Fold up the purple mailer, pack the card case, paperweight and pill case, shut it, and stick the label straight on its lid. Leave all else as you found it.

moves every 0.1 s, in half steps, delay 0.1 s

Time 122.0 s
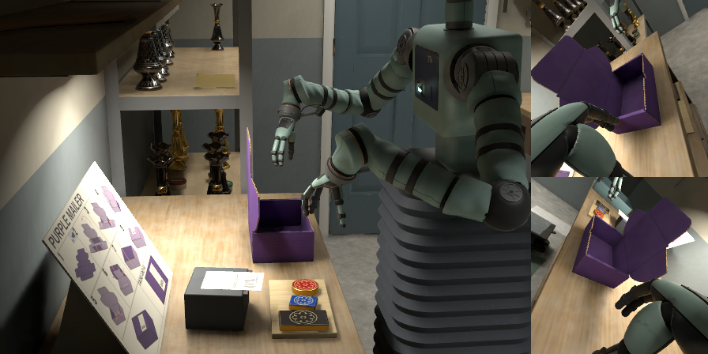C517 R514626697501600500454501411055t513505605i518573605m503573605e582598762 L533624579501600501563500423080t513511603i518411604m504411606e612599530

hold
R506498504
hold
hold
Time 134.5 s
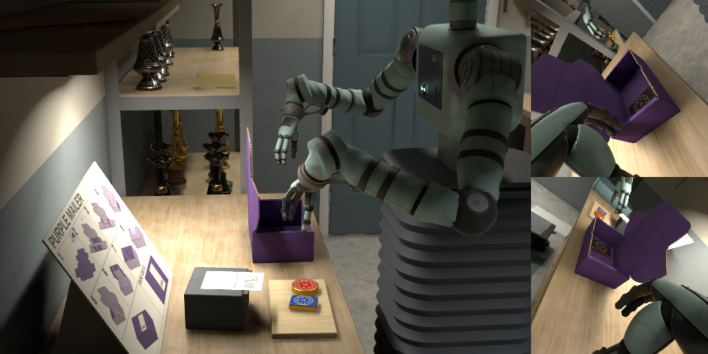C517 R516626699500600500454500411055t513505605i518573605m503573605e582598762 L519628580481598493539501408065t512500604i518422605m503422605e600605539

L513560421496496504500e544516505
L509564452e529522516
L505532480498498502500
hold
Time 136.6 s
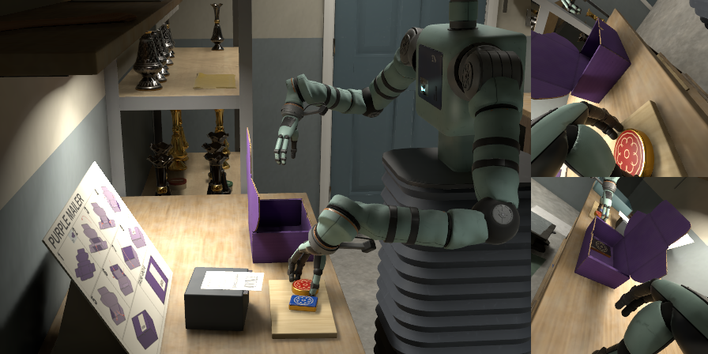C517 R516626699500600500454500411055t513505605i518573605m503573605e582598762 L521654562478597490542500409059t513499604i517427605m504429605e611612545

Li500506500m500505500
Li500504500m500505500
Lm500505500
Li500505500m500505500
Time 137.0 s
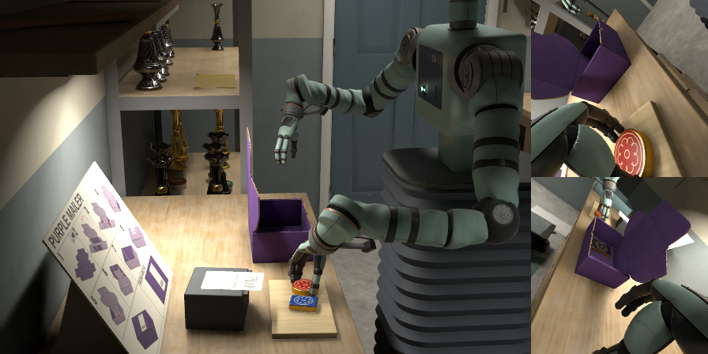C517 R516626699500600500454500411055t513505605i518573605m503573605e582598762 L521654562478597490542500409055t513499604i517429605m504435605e611612545

Lm500505500
Li500504500m500505500
Li500505500m500501500
hold
hold
hold
Li500505500
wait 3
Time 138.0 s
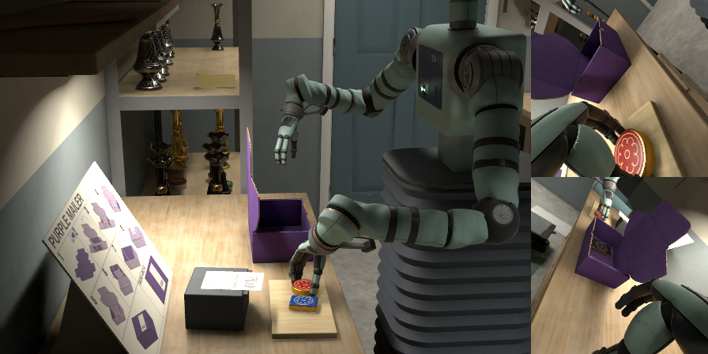C517 R516626699500600500454500411055t513505605i518573605m503573605e582598762 L521654562477597490542501409052t513500604i517433606m504437606e611612545

Li501505500
hold
hold
Li500505500
hold
Li500506500
hold
hold
Li500507499
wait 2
Lt500490501m500503499
Lt501473498i500515496m500509497
Lt502458492i500525492m500514495
Lt503455489i500527491m500515495
Li499528491m501515495
L504500498
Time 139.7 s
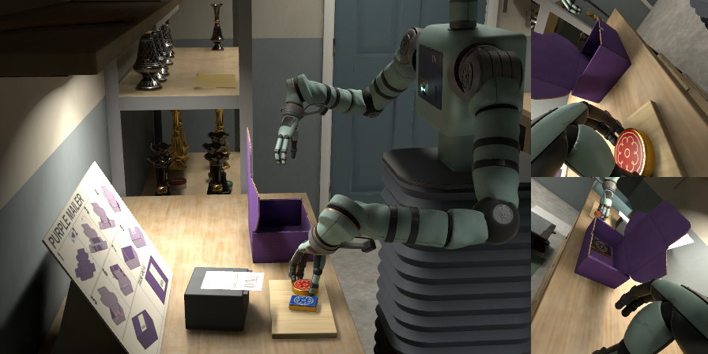C517 R516626699500600500454500411055t513505605i518573605m503573605e582598762 L521654562478597490542500409045t512496604i519437605m503439605e611612545

Lt504456488
hold
L502500498
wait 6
L502486498
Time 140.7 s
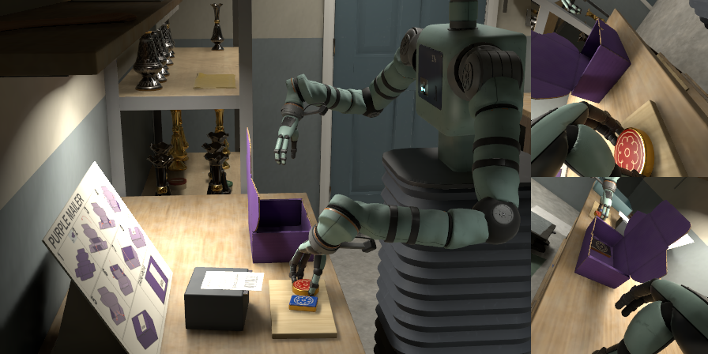C517 R516626699500600500454500411055t513505605i518573605m503573605e582598762 L522654561478597490542500409045t512495605i518436605m503438605e611612545

L502464498e498494492
L502422500
L502386508
L496390540502502498500
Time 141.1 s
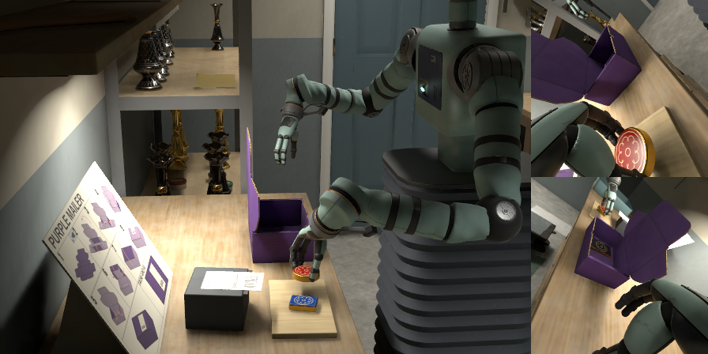C517 R516626698500600500454500411055t513505605i518573605m503573605e582598762 L522639562477597490542500409045t513495605i518436605m503439605e610607539

L492414576502504494500e451478487
L486450603504506492500
L483480623504506492500
L478494631504508494500e431520550
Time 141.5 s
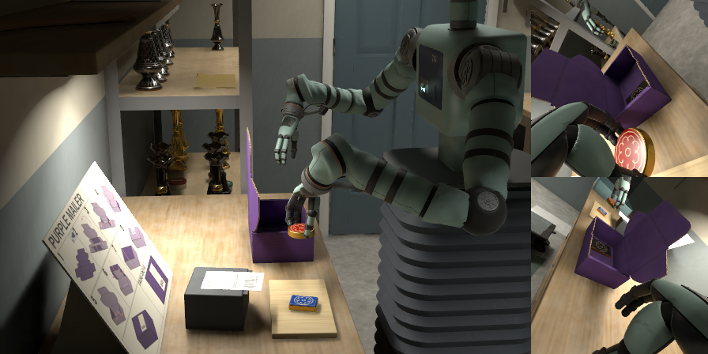C517 R516626698500600500454500411055t513505605i518573605m503573605e582598762 L518628583482598492539500408045t513495605i518436605m503439605e598605540

L476500631504510496500e430524564
L471502629502512500500e432520572
L465504626500514506500
L461506626500514508500
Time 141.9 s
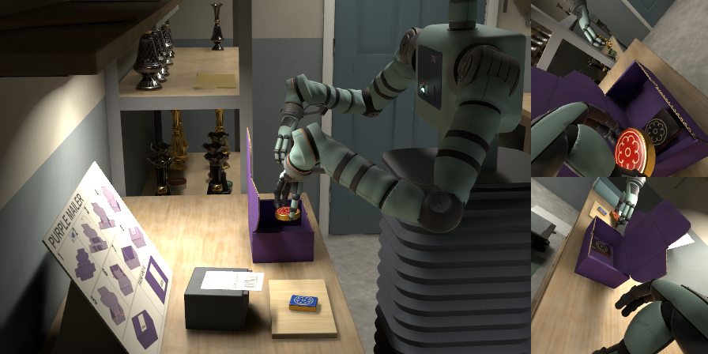C517 R516626699500600500454500411055t513505605i518573605m503573605e582598762 L511629611482598494530500405045t513495605i518436605m503439605e582609555

L461512624500516508500
L463530616498516508500e455506592
L468552600498512508500e473508589
L482584563500508506500e500516562
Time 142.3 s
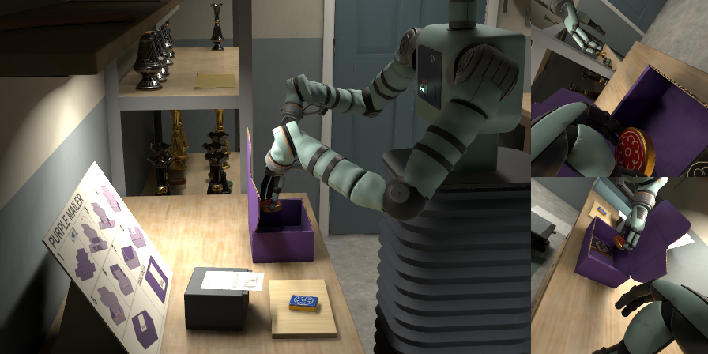C517 R516626699500600500454500411055t513505605i518573605m503573605e582598762 L501637636477597495520499402045t513495605i518436605m503439605e571610574

L497604524
L504578502
L504536498e504502498
L504520498e496496492
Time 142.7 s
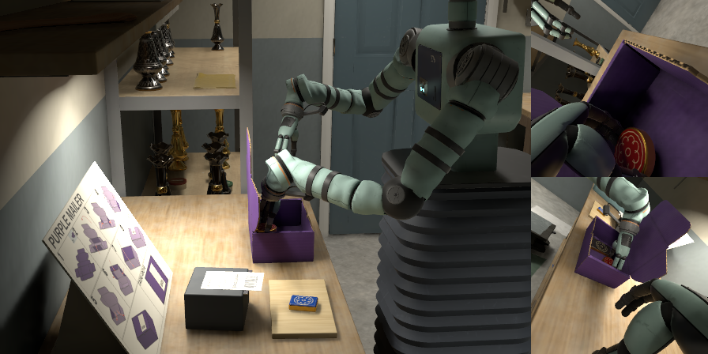C517 R516626699500600500454500411055t513505605i518573605m503573605e582598762 L501653639476597495519500402045t514495605i518436605m503439605e574613578

L502516498e494494494
hold
hold
L502500498t502457488i499529490
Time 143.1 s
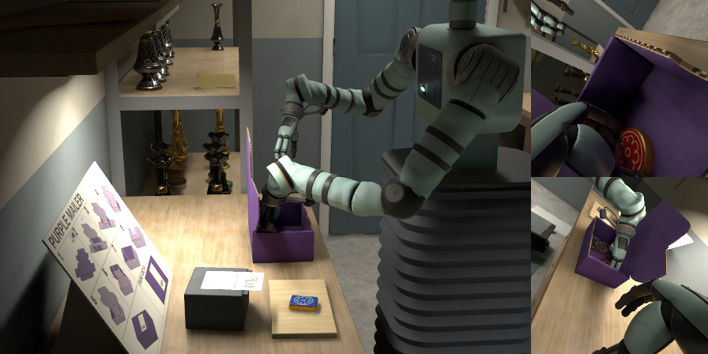C517 R516626699500600500454500411055t513505605i518573605m503573605e582598762 L501656639476597495519500402045t513495605i518436605m503439605e573612577

hold
L502502498t501467494i500522494m501511497
Lt500488500i501508499m500504499
Lt501500500i501499500m500499500
Lt500501500
Lt500501500i500498500m501498500
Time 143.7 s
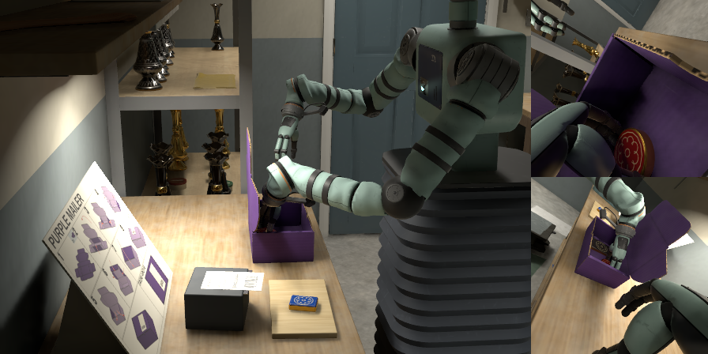C517 R516626699500600500454500411055t513505605i518573605m503573605e582598762 L501656639476597496519500402049t513498604i517435605m503437605e573612577

Lt500501500i500497500m501498500
Lt500503500i500493500m500493500
Li501489500m500487500
Lt500499500i501488500m500490500
Lt500496500i501488500
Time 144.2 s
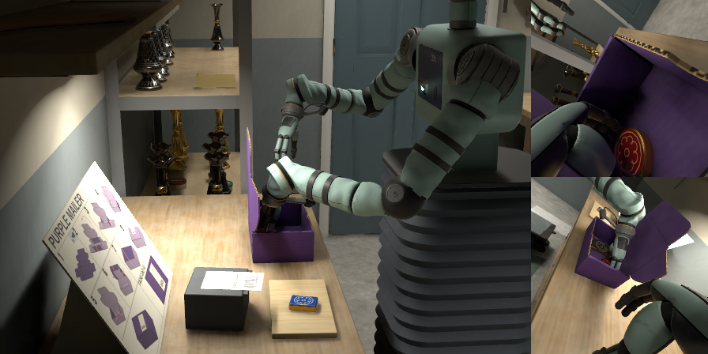C517 R516626699500600500454500411055t513505605i518573605m503573605e582598762 L501656639476597496519500402057t513501604i517431605m503431606e573612577

hold
hold
L502492498t500498500
L504452496500498500500t499498500i501499499
